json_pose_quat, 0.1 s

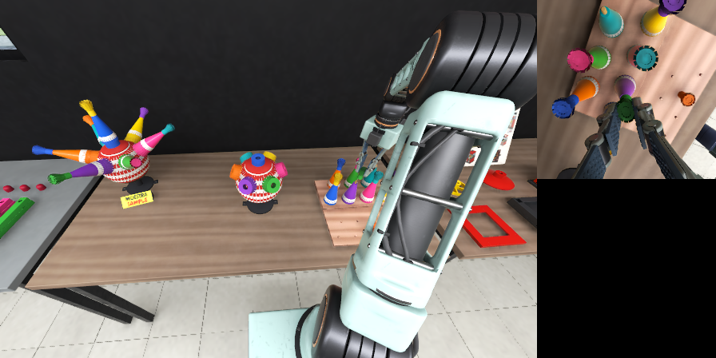R 500 -252 179, 0 0 -100, -78 -62 0, 19. Base. Camera 1 129 661, 70 -5 -71, -7 -100 0
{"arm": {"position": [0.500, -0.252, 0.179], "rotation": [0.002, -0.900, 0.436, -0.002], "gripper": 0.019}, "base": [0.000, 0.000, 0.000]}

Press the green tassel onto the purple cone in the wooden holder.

{"arm": {"position": [0.501, -0.248, 0.174], "gripper": 0.016}}
